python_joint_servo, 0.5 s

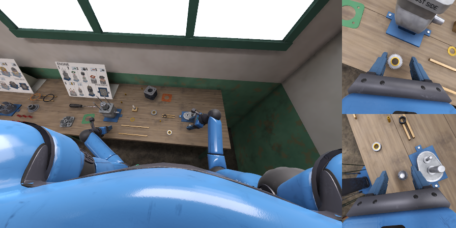R joints 0 1 101 31 -94 108, 468 -104 92, 12 51 -85, 97 -23 0, 64. L joints 56 0 92 26 -67 131, 400 538 40, 56 13 -82, 22 -98 0, 62. Torso joints 801. Base. Head 5 60. Camera 97 6 860, 50 4 -87, 9 -100 0
right.servo_j([0.004, 0.016, 1.761, 0.534, -1.633, 1.877])
right.gripper.move(0.064)
left.servo_j([0.984, -0.008, 1.603, 0.446, -1.164, 2.292])
left.gripper.move(0.062)
torso.move(0.801)
base.move(0.000, 0.000, 0.000)
head.move(0.086, 1.047)

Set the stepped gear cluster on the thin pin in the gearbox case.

right.servo_j([0.017, -0.059, 1.792, 0.557, -1.470, 2.013])
head.move(0.086, 1.045)
